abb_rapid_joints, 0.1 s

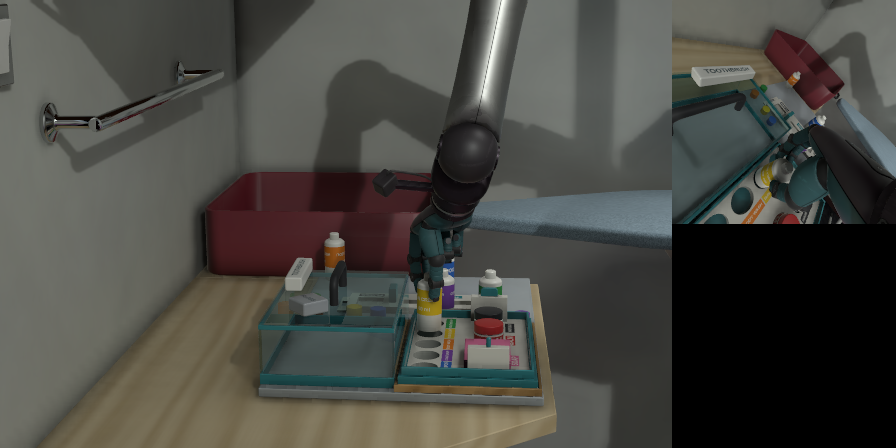R joints -23 65 16 102 94 -52 -21, 468 160 101, 0 -1 -100, 63 -78 1, 26, tips 15 24 124, 24 65 125, 6 65 126, -10 43 56, -22 42 51. Torso joints 857. Base. Camera -86 1557 541, 44 -87 -23, -90 -44 -2
MoveAbsJ [-22.8,65.4,16.1,101.7,93.9,-51.5,-20.5], vmax, fine, tool0;
g_MoveTo 26.0;
Set_thumb [15.5,24.0,124.4];
Set_index [24.2,65.1,125.3];
Set_middle [5.9,64.9,125.5];
Set_ring [-10.0,42.9,55.8];
Set_little [-21.9,41.7,50.7];
Set_torso [856.6];
Set_base [0.0,0.0,0.0];

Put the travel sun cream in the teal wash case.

MoveAbsJ [-23.1,65.7,16.0,101.4,94.3,-52.2,-20.4], vmax, fine, tool0;
g_MoveTo 11.4;
Set_thumb [16.4,42.1,119.6];
Set_index [22.9,57.2,123.2];
Set_middle [5.6,55.6,122.1];
Set_ring [-10.3,42.3,56.1];
Set_little [-21.4,41.3,51.0];
